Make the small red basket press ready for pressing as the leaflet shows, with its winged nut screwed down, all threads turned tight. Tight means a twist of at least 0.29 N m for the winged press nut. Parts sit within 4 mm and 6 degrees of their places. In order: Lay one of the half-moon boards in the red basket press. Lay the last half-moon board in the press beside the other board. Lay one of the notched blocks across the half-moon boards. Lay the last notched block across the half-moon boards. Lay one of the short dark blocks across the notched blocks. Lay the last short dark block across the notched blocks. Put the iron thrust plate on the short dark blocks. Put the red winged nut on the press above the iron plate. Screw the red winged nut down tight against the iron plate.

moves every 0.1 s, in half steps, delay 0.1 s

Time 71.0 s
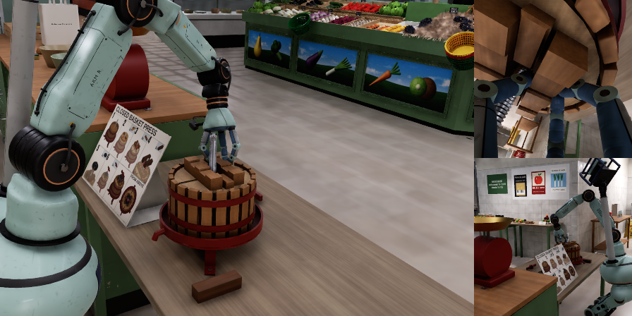C521 R498622542515592463588505548024t500466647i509510641m494510642e443516509

Rt500497500i503501500m497501500
Rt500495499i504502500m495502500
Rt500491499i519508503m477509502
Ri520508504m475509503
Rt500498500i517506504m480506503
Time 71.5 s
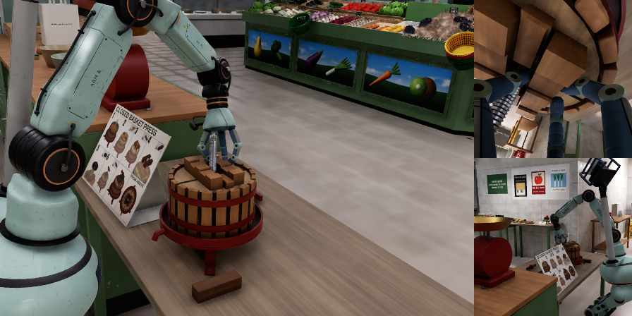C521 R498622542515592463588505548043t500458646i519514643m483515644e443516509

Rt500505500
Rt500507500m497500501
Ri503501501
hold
Ri504501501
hold
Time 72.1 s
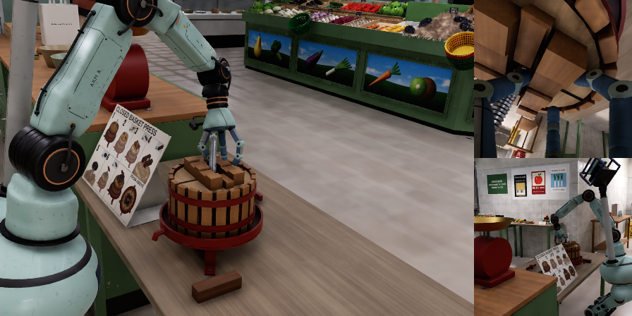C521 R498622542515592463588505548058t500462646i530518646m468519646e443516509

R500496500i505501501
R500488500502502498500
R498470500510506495500i503501501
R496452502521510494500t500499500i500501500m499500500
R493442515533518490500
R487444533541526487500i499500499
